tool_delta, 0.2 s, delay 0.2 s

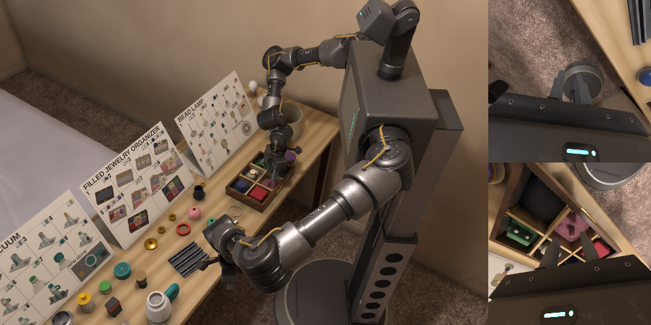R 125 1328 1253, -12 99 -3, 36 2 -93, 39. L -32 1278 731, 0 100 0, -1 0 100, 20. Base. Camera 1410, 1 71 70, 100 -1 0

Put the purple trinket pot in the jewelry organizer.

R560448466499507496517 L500500500500500500500 B500500500
